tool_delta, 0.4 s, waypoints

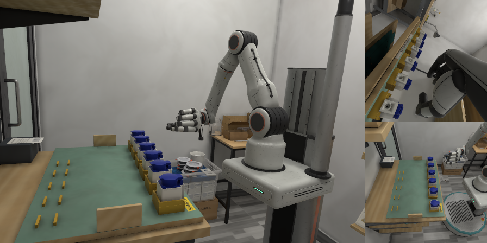R -49 251 1097, -93 10 -34, 33 -14 -93, 31, tips 22 30 157, 23 103 159, 9 61 105, -14 57 94, -30 55 84. Base. Camera 380, 1 19 98, 100 -5 0

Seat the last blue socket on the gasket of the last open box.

R501498502500500500499t501501500i500500499m500500500r500500500l500500500 B494513500
